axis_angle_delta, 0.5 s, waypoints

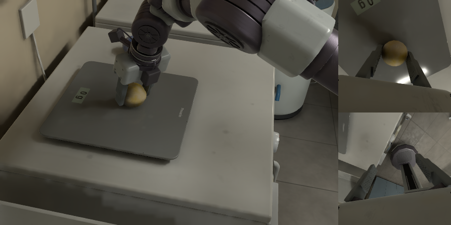R 438 85 243, 0 0 -100, 0 -100 0, 104. L 661 379 46, 31 2 -95, 5 -100 0, 59. Camera -19 768 632, 63 -46 -63, -55 -83 6

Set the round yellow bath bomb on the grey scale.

right position: 0.0 0.0 0.0; rotation: 0.77 -0.63 -0.07 0.1
left position: 0.0 0.1 0.0; gripper: 7.7
